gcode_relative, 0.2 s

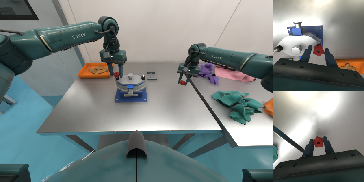R 582 -307 49, 0 0 -100, 46 89 0, 31. L 519 106 158, -1 0 -100, 25 97 0, 42. Base. Head 0 45. Camera 111 0 435, 71 0 -70, 0 -100 0

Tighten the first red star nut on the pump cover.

T1 G91 G1 X0.0 Y0.0 Z0.0 A0.0 B0.0 C0.0 S0.0
T2 G91 G1 X1.0 Y-0.4 Z0.1 A-0.1 B-0.1 C23.0 S42.1
